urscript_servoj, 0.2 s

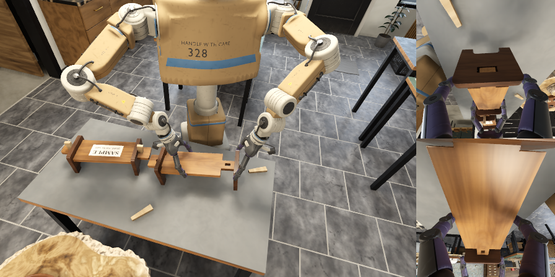R joints 66 42 -98 110 -43 -20 -17, 341 -138 100, 15 44 -89, -95 32 0, 104, tips 0 -63 146, 0 57 147. L joints 94 7 -124 79 -40 19 -31, 402 51 145, -10 -32 -94, 95 -33 1, 121, tips 0 75 146, 0 -63 147. Torso joints 618. Base. Camera 922 -198 872, -66 16 -73, 18 98 5
servoj([1.1487, 0.7342, -1.7101, 1.9269, -0.7567, -0.3460, -0.3012]) # right
rq_move(45) # right
set_thumb([0.000, -0.063, 0.146]) # right
set_index([0.000, 0.057, 0.147]) # right
servoj([1.6445, 0.1196, -2.1680, 1.3868, -0.6962, 0.3392, -0.5328]) # left
rq_move(11) # left
set_thumb([0.000, 0.075, 0.146]) # left
set_index([0.000, -0.063, 0.147]) # left
set_torso([0.618])
set_base([0.000, 0.000, 0.0000])

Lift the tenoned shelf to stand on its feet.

servoj([1.1491, 0.7345, -1.7099, 1.9284, -0.7567, -0.3477, -0.3006]) # right
rq_move(75) # right
set_thumb([0.000, -0.042, 0.148]) # right
set_index([0.000, 0.026, 0.146]) # right
servoj([1.6451, 0.1180, -2.1674, 1.3835, -0.6969, 0.3426, -0.5329]) # left
rq_move(42) # left
set_thumb([0.000, 0.058, 0.151]) # left
set_index([0.000, -0.028, 0.148]) # left
set_base([0.000, 0.000, 0.0003])
